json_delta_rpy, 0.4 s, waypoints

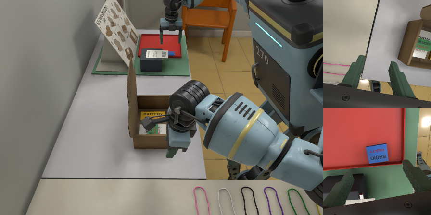R 357 -526 102, 1 0 -100, -100 6 -1, 88. L 519 250 182, 15 -19 -97, -15 -97 17, 44. Base. Camera 623 680 733, -13 -73 -67, -98 17 1

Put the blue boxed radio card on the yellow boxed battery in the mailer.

{"right": {"position": {"x": -2.6, "y": -8.8, "z": -35.6}, "rotation": {"roll": -0.4, "pitch": 0.1, "yaw": -3.9}}, "left": {"position": {"x": 0.7, "y": 0.2, "z": -0.5}, "rotation": {"roll": 0.1, "pitch": 0.1, "yaw": 0.0}}}
